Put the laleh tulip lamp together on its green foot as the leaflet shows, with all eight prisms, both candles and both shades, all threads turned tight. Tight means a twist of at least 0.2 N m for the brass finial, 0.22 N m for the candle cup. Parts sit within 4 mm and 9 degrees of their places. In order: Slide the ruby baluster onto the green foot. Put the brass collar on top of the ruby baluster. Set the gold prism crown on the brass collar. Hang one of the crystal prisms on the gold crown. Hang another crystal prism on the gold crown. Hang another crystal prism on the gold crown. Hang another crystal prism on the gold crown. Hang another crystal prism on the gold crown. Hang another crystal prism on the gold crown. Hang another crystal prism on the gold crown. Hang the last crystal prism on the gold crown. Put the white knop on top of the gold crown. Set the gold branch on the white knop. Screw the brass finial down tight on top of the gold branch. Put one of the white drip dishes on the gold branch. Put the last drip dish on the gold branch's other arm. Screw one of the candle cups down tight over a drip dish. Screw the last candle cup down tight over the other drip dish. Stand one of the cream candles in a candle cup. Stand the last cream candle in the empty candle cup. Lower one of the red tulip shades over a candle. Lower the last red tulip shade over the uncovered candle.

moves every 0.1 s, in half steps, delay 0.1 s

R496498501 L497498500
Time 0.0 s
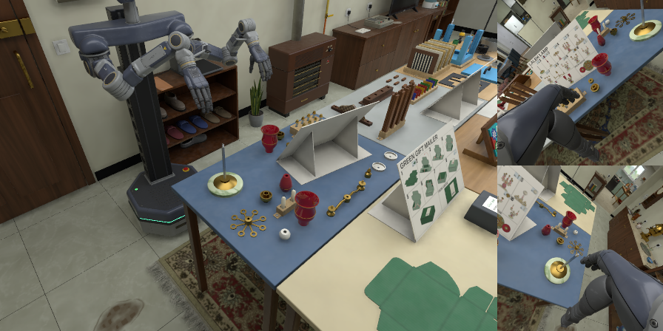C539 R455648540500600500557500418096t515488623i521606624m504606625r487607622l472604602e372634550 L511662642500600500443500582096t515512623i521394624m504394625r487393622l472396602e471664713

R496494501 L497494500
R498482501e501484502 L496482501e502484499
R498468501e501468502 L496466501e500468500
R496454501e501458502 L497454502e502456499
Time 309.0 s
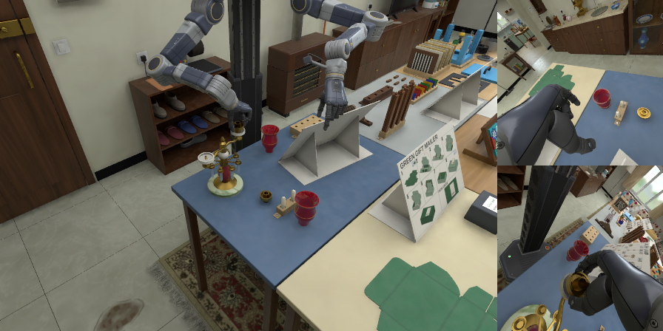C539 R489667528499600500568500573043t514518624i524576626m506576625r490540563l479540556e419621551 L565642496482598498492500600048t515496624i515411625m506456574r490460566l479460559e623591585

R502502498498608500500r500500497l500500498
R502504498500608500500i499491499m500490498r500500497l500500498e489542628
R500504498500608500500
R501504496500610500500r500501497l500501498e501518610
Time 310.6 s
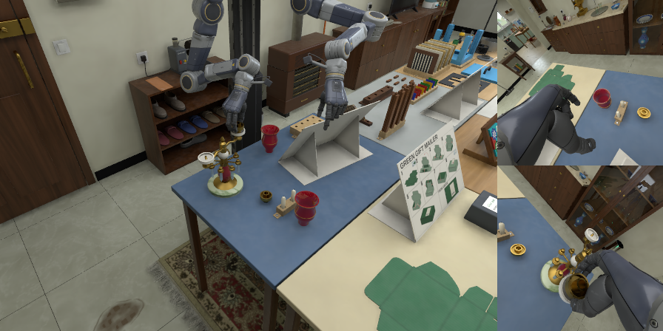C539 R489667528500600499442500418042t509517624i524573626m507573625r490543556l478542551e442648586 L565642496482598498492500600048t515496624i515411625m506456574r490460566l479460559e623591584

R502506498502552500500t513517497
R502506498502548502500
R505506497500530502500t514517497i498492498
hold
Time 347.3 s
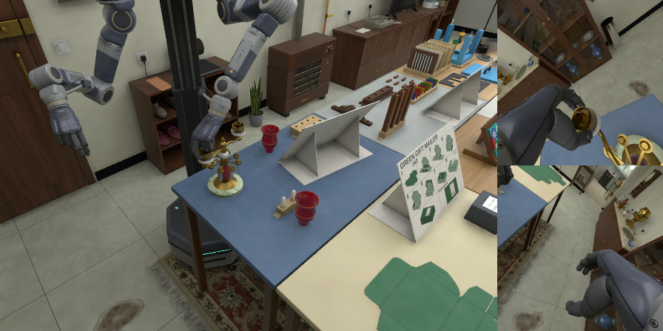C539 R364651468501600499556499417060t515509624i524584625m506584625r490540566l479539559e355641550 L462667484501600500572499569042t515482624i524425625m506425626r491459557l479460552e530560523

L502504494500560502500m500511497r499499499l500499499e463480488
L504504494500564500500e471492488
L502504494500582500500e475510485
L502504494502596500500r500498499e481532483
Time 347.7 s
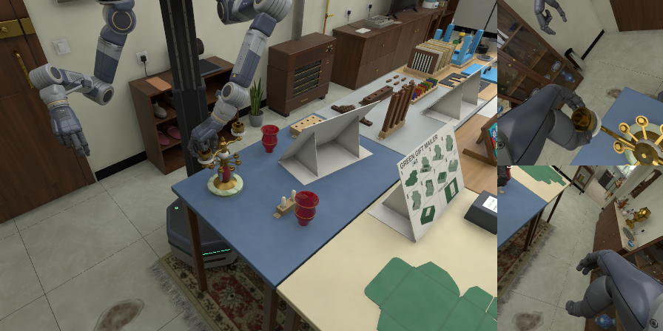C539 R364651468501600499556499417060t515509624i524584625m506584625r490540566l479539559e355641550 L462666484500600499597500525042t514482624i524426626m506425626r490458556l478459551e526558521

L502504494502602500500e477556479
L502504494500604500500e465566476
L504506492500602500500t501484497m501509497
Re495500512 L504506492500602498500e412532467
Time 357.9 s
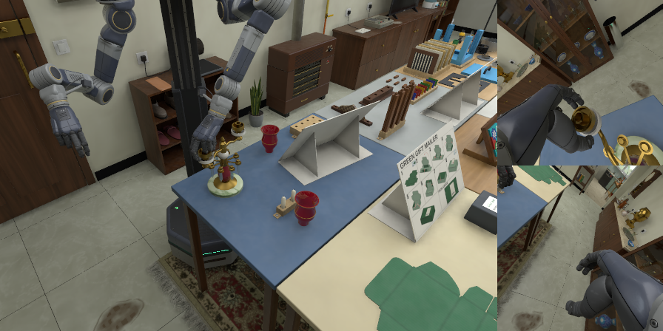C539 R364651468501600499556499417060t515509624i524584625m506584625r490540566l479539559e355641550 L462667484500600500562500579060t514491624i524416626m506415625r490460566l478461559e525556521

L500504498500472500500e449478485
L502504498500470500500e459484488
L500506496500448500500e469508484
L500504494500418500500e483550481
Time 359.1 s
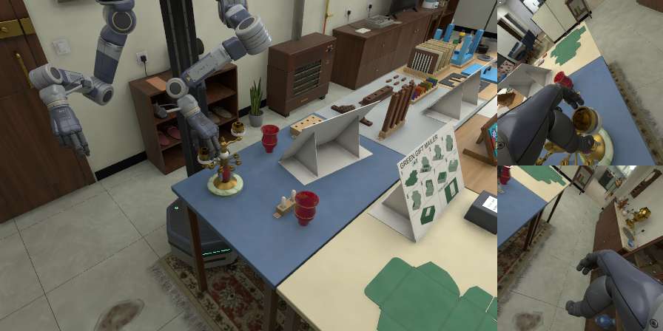C539 R364651468501600499556499417060t515509624i524584625m506584625r490540566l479539559e354641550 L462667484500600500414500551060t514491624i524416626m506415625r490460566l478461560e509582513

L502504496500434500500
L502504496500474500500
hold
L504504496
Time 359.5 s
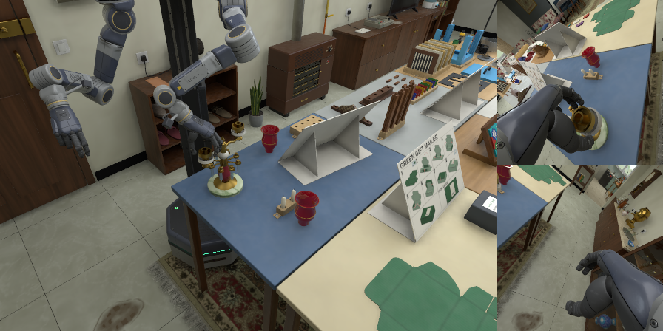C539 R364651468501600499556499417060t515509624i524584625m506584625r490540566l479539559e355641550 L462667484500600500400500503060t514491624i524416626m506415625r490460566l478461560e502586512

Lt501497500i499501499m500502500
Lt501489500i499510499m500511500
L502504496500502500500t500488500i500511500m500512500
Lt500489500i500512500m500512500
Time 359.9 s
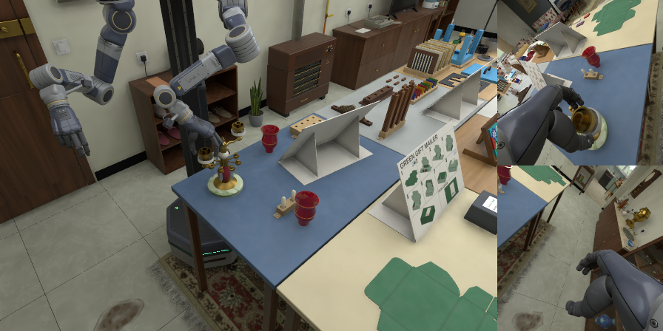C539 R364651468501600499556499417060t515509624i524584625m506584625r490540566l479539559e355641550 L462667484500600500400500503054t515488624i523418625m506419625r490460566l478461560e502586512

L504504496500504500500t500499500i500498500m500499500
L504504496500536500500t501494499i499500499m500500499r500500498l500500499
L504506496500576500500t501487498i499502499m500503498r500500497l501500497e500462496
L504506498500598500500t500486497i500505499m500505498
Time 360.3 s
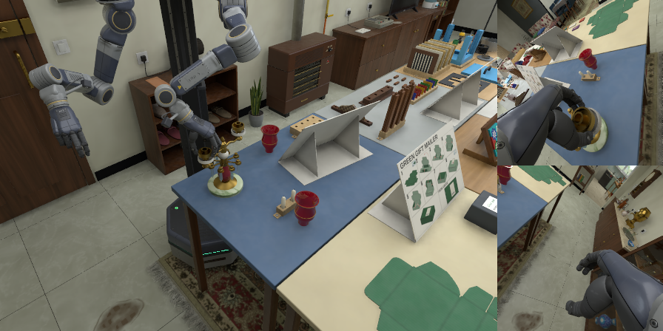C539 R364651468501600499556499417060t515509624i524584625m506584625r490540566l479539559e355641550 L462667483500600500401500515045t516484625i523424625m506424625r490460566l478461559e504585512

L506504498500602500500t499485497i500507499m500508498r500500497l501499497e522446501
L506504496502602500500i500508499r500500497l501499497
L506504496502602500500e529446510
L506504496500602502500r500500497l500500498
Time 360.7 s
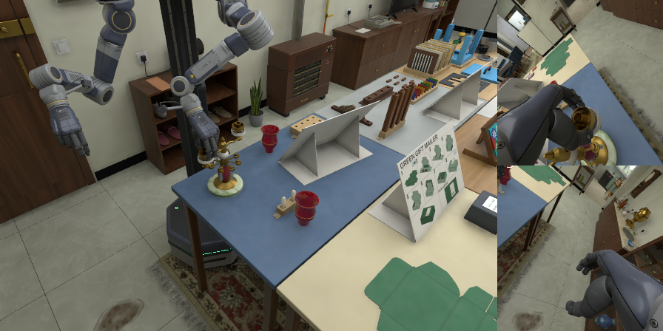C539 R364651468501600499556499417060t515509624i524584625m506584625r490540566l479539559e355641550 L462667484501600500439500579042t517482624i524425625m506424625r490460562l479460556e514575514

L506504496500602502500l500500498e560476528
L506504496500600500500t498485498r500499497l500500498e562490532
L504504496500596502500
L504506496500598502500e494436506
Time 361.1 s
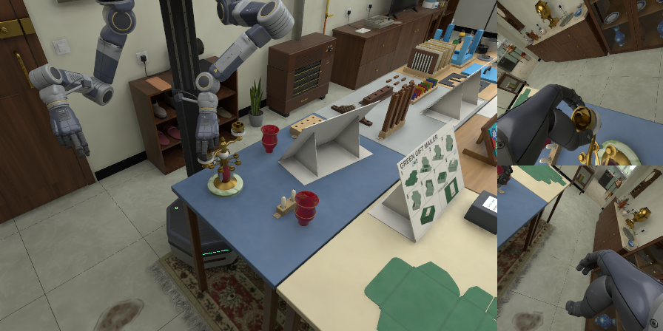C539 R364651468501600499556499417060t515509624i524584625m506584625r490540566l479539559e354641550 L462667484501600500511500599042t517482624i524425625m506424625r491460559l479460553e531570522

L504506496500600500500r499499499l500499499
L504506494500594500500
L502504492500582502500e437450480
L502504492502576502500t499487497m500509498r500499499l500499499e457476485
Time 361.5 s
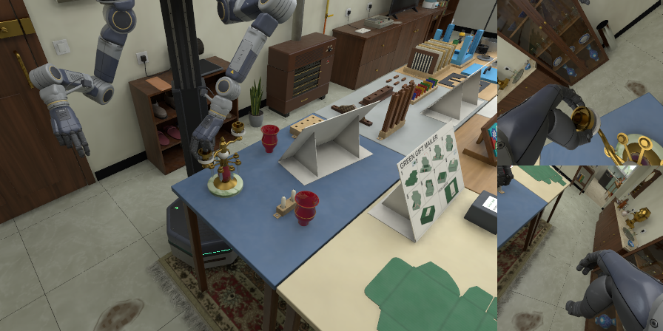C539 R364651468501600499556499417060t515509624i524584625m506584625r490540566l479539559e355641550 L462667484501600500575500566042t516481624i524424625m506424625r490459557l479459552e528558522

L502504494502584502500e471498486
L502504494500596502500e479524483
L502504494500602500500e481546481
L502504494500602498500e473560478
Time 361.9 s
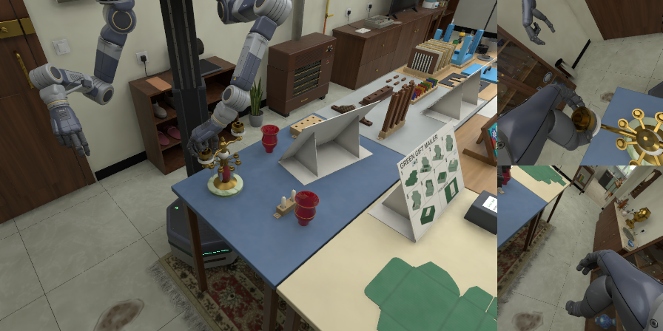C539 R364651468501600499556499417060t515509624i524584625m506584625r490540566l479539559e355641550 L462667484499600500600501506042t515482624i524425625m506424625r490458556l478458551e526563520

L502504494500602498500e453560473
L504506494502602498500
L504506494500602498500t495485497r500499499e406528466
L502506492500602500500
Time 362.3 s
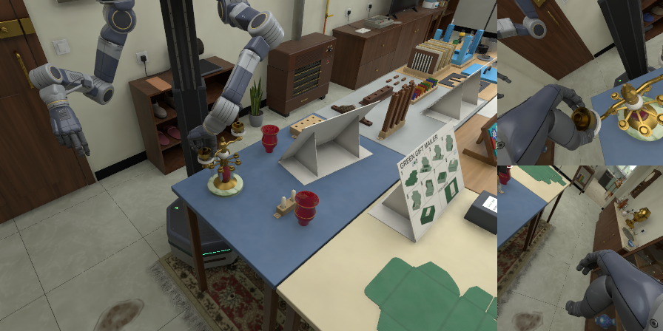C539 R364651468501600499556499417060t515509624i524584625m506584625r490540566l479539559e355641550 L462667484500600500576500435041t520481624i524425625m506425625r490458556l478458551e518579515

L500504492500570500500t490487497i499505499
L497504490500528500500t487489498
hold
hold
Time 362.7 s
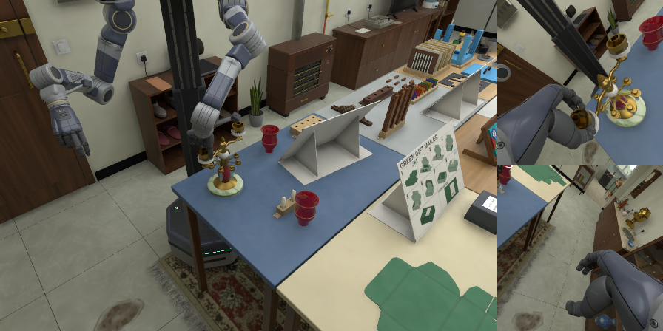C539 R364651468501600499556499417060t515509624i524584625m506584625r490540566l479539559e355641550 L463667485500600500535500406037t524478624i523428624m506424625r490457556l478458551e506584512

L500504494500500500500
Lt487490497i500503500m501510498
hold
hold
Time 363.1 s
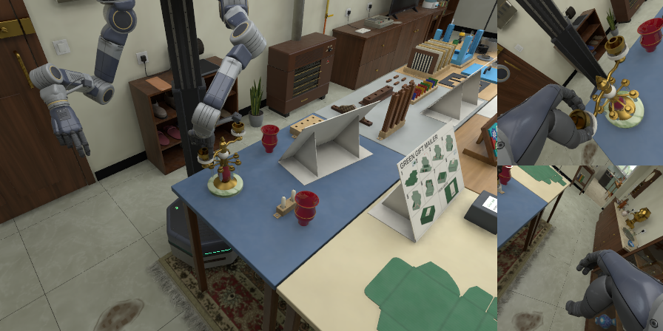C539 R364651468501600499556499417060t515509624i524584625m506584625r490540566l479539559e355641550 L464667485501600501535501406036t520478624i523430624m506424625r490457556l478458551e506584512

hold
Le496490498
L494504492498502502500e508502502
Li501500500e512512505
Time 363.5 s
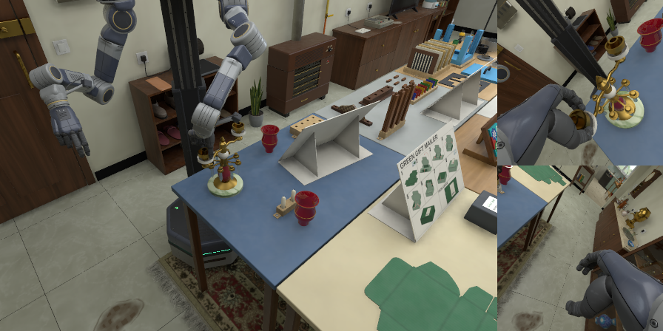C539 R364651468501600499556499417060t515509624i524584625m506584625r490540566l479539559e355641550 L464667485501600501535501406036t519478624i523430625m507424625r490457556l478458551e507585513

Le508516504
Lt490491498i500501500m500509498e504518504
Le504522506
Le500526506
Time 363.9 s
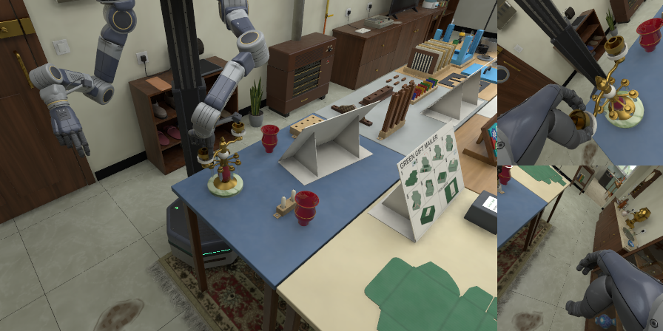C539 R364651468501600499556499417060t515509624i524584625m506584625r490540566l479539559e355641550 L464667485501600501534500406035t519478624i524430625m507424625r490457556l478458551e510591514

Le498526506
Le494526506
Le494526508
L491504489t494495499m500506499e488522505
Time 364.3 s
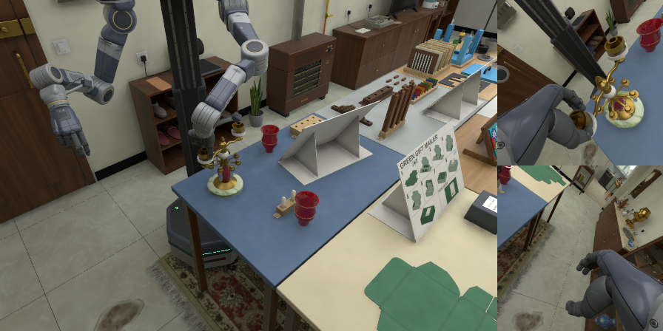C539 R364651468501600499556499417060t515509624i524584625m506584625r490540566l479539559e355641550 L464667485501600501534501406035t519478624i524431625m507424625r490457556l478458551e511599517

L487504487t499499500m500501500e484504497
L485504485t500501500i500499500m500499500e482490491
Lt499503500i500497500m500498500
Lt498504500i500496500m500497500
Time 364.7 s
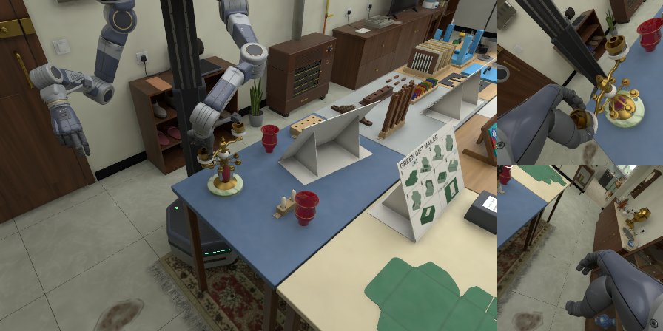C539 R364651468501600499556499417060t515509624i524584625m506584625r490540566l479539559e354641550 L464667484501600501534500406039t521479624i524429625m507422625r490457556l478458551e509602518

L493504490t497506500i499493500m500495500r500501501l500501501
L496500492t495510500i499489500m499491500r500501502
L500486494t495509500i499488500m499495500r500501505l500501504
L502474494500496502500t497505500i500494500m499499500r500501504l500501503
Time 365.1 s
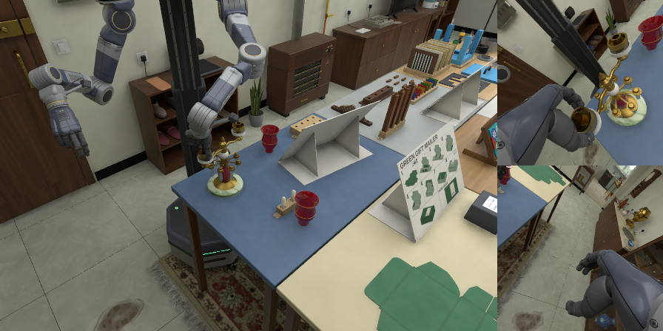C539 R364651468501600499556499417060t515509624i524584625m506584625r490540566l479539559e354641550 L462666484501600500534500406056t517488624i523418625m507415625r490458557l478459552e509602517

L502466494500488502500i500499500r500501507l501501506
L506464492500480500500m500501500
L511474489500470500500r500501505l501501504
L513486487500464500500l500500502
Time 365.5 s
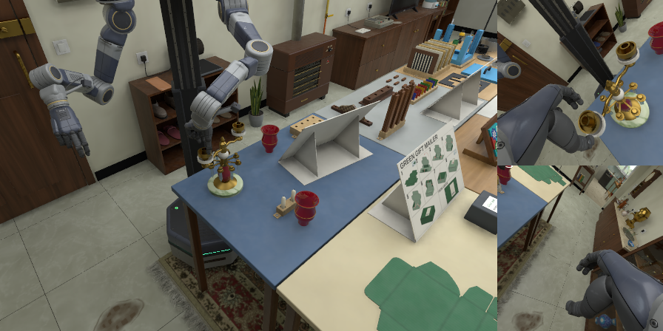C539 R364651468501600499556499417060t515509624i524584625m506584625r490540566l479539559e355641550 L463658483500600500544500410061t515491624i523415625m506416625r490459564l479461558e514599518

L515490485502464500500
L519492485502464502500l500500501
L519494483500464502500
L519496483500464500500
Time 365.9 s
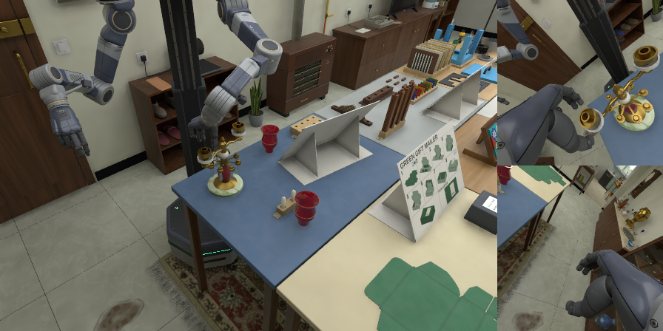C539 R364651468501600499556499417060t515509624i524584625m506584625r490540566l479539559e355641550 L466655481500600500568500426061t515491624i523415625m506416625r490460566l479461559e522600521

L521498483500464500500
L521498481500464500500
L521498481500464500500
L521500483500464502500
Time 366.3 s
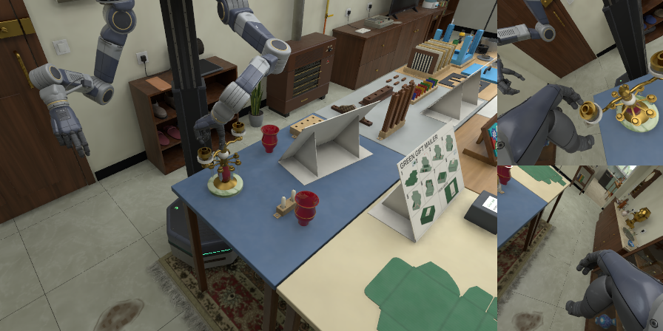C539 R364651468501600499556499417060t515509624i524584625m506584625r490540566l479539559e355641550 L470654479500600500584500445061t515491624i523415625m506416625r490460566l479461560e529601525

L523502483500464502500
L523502481500464500500
L521500481500464500500
L521500483500464500500
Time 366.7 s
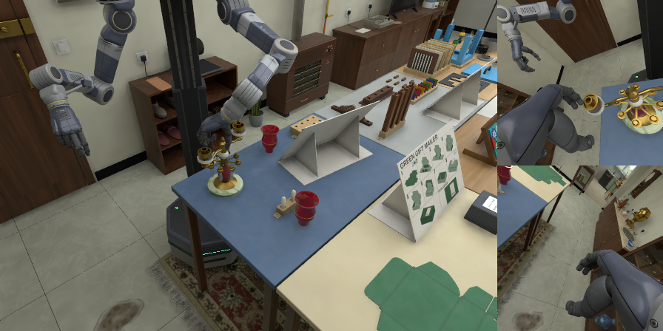C539 R364651468501600499556499417060t515509624i524584625m506584625r490540566l479539559e354641550 L474653476500600500596500471061t515491624i523415625m506416625r490460566l479461560e535603531

L523502483500464500500
L523504481500464500500
L523504481500462500500
L523502481500462500500
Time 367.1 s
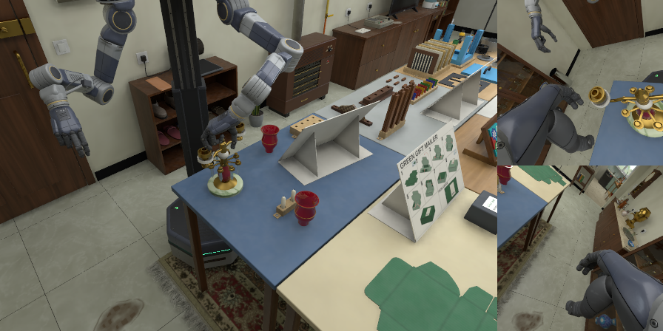C539 R364651468501600499556499417060t515509624i524584625m506584625r490540566l479539559e354641550 L478653473500600500600500502061t515491624i523415625m506416625r490460566l479461560e541604536

L523502483500464500500
L523502483500466500500e517500521
L523502481500464500500
L523502481500464500500
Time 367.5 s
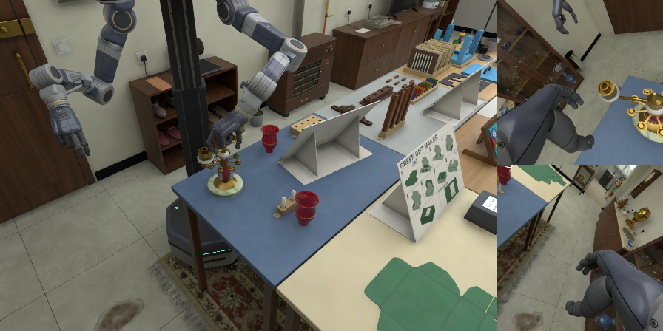C539 R364651468501600499556499417060t515509624i524584625m506584625r490540566l479539559e355641550 L483652471500600500595500530061t515491624i523415625m506416625r490460566l479461560e545606542

L521504483500464500500e513500517
L521504483500464500500e511502517
L523504481500464500500
L523504481500464500500
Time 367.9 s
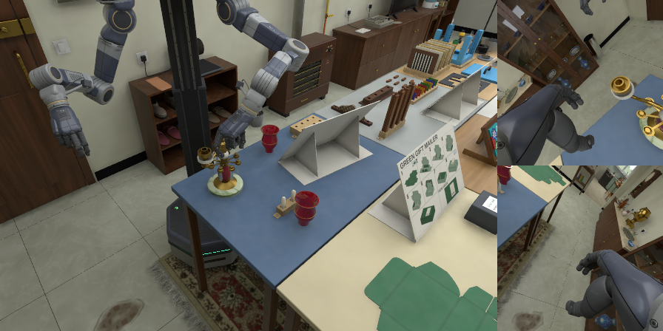C539 R364651468501600499556499417060t515509624i524584625m506584625r490540566l479539559e355641550 L487652468500600500583500556061t515491624i523415625m506416625r490460566l479461560e547608546

L523504481500464500500
L523504483500464500500
L525502483500464500500
L521502483500466500500e494518506
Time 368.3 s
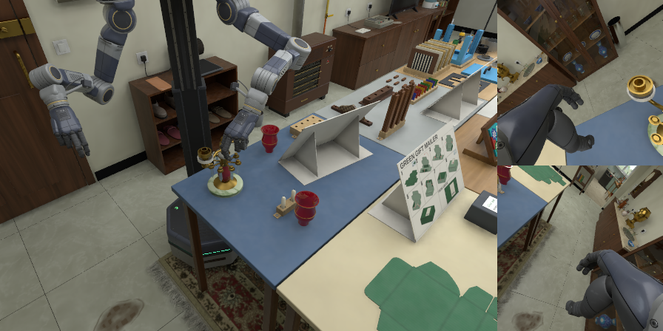C539 R364651468501600499556499417060t515509624i524584625m506584625r490540566l479539559e355641550 L491652465500600499564501577061t515491624i523415625m506416625r490460566l479461560e549608550

L517502483500468500500e451582509
L519500481500468500500e413614509
L523502481500466498500e392608504
L525504483500466498500e382590497
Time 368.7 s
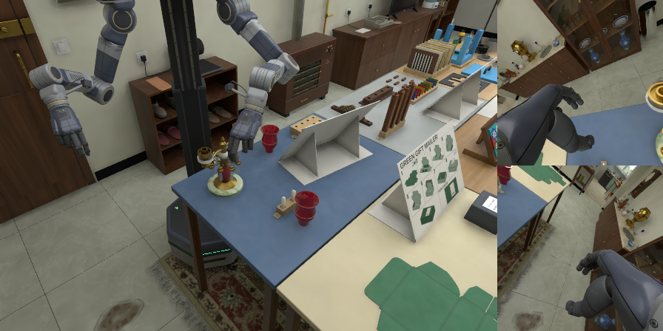C539 R364651468501600499556499417060t515509624i524584625m506584625r490540566l479539559e355641550 L495651462499600499543502590061t515491624i523415625m506416625r490460566l479461560e540623552

L525504483502464498500e378570493
L525506485502464498500e382548489
L523508489502470500500e402532492
L521510491502480500500e434518494
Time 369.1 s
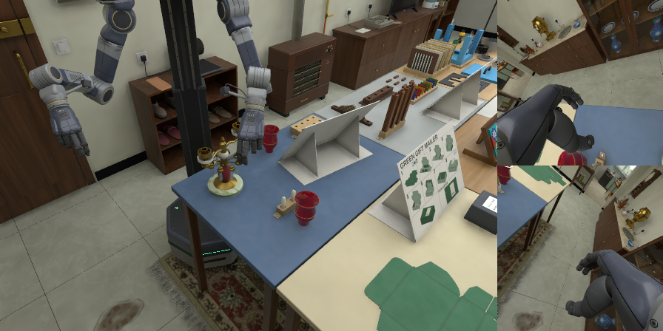C539 R364651468501600499556499417060t515509624i524584625m506584625r490540566l479539559e355641550 L499651459499600499517501599061t515491624i523415625m506416625r490460566l479461560e516638551

L514508493e466508498
hold
hold
L500504496500500500500
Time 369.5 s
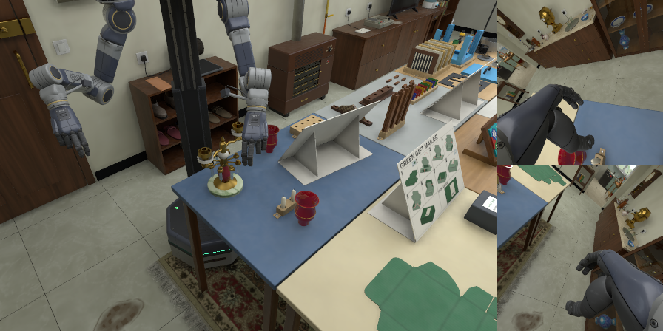C539 R364651468501600499556499417060t515509624i524584625m506584625r490540566l479539559e355641550 L501652459499600499511501599061t515491624i523415625m506416625r490460566l479461560e508640550

hold
hold
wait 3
L502506494500502500500
L496506494498506502500
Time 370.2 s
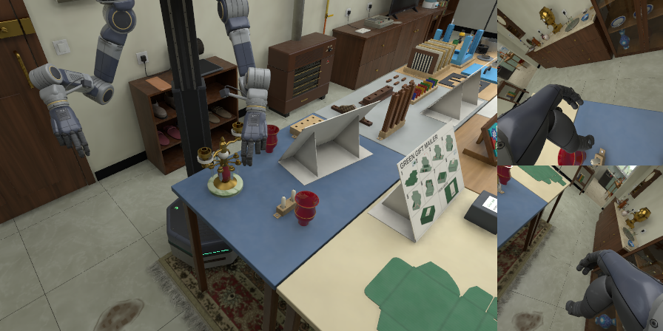C539 R364651468501600499556499417060t515509624i524584625m506584625r490540566l479539559e355641550 L501652459499600499511501599061t515491624i523415625m506416625r490460566l479461560e508640550

L490506495496512502500
L484506495496514504500
L478508493494518506500
L474508492490522505500
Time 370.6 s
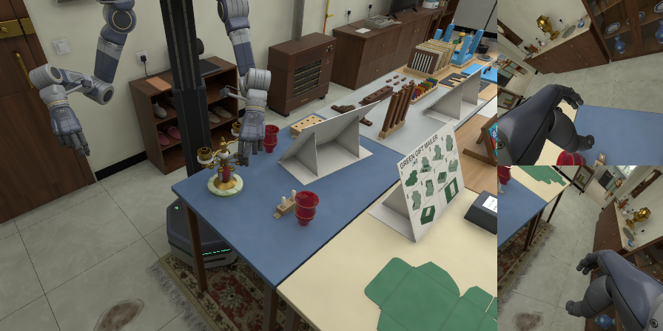C539 R364651468501600499556499417060t515509624i524584625m506584625r490540566l479539559e355641550 L498652459497600496518504598061t515491624i523415625m506416625r490460566l479461560e508640551

L470504492486524507500e495512518
L464502492481528509500e497512520
L460500494479530509500e493512522
L458496494477528511500e491512523
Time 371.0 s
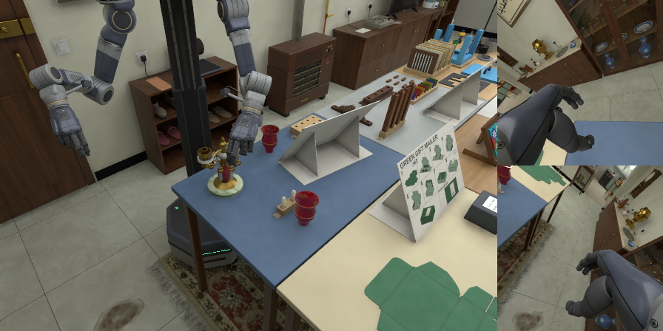C539 R364651468501600499556499417060t515509624i524584625m506584625r490540566l479539559e355641550 L491652457491599486535516592061t515491624i523415625m506416625r490460566l479461560e508642554

L458492494473528512500e490512525
L458488494469526514500e490514529
L460482494465524514500e490514529
L464476494463520516500e488516531
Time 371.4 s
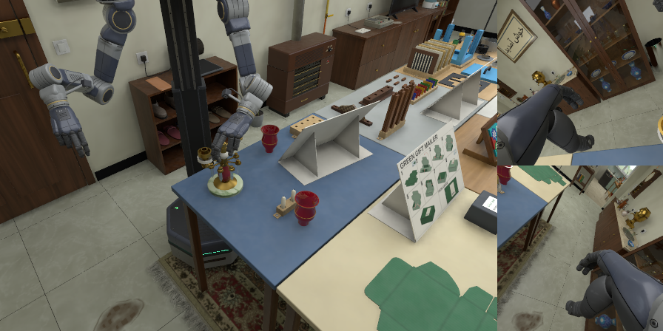C539 R364651468501600499556499417060t515509624i524584625m506584625r490540566l479539559e355641550 L480649456478593470551538577061t515491624i523415625m506416625r490460566l479461560e508644558

L470470494461514518500e486514533
L476468493461508520500e484514537
L486464491459502520500e484514537
L499464490461494520500e484514539
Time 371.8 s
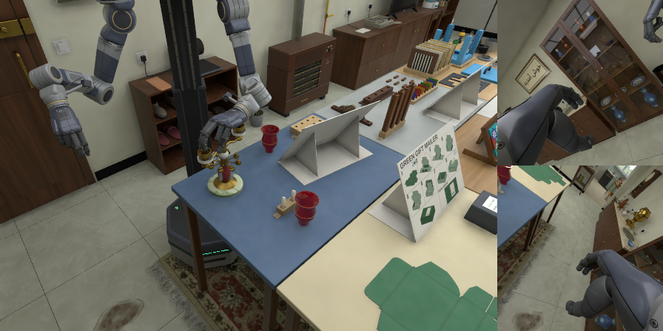C539 R364651468501600499556499417060t515509624i524584625m506584625r490540566l479539559e355641550 L472640455463576447552564556061t515491624i523415625m506416625r490460566l479461560e507646564

L513468489463486520500e482514541
L525472487467480520500e479514543
L537480488471474518500e477512543
L549492487479468519500e477512545
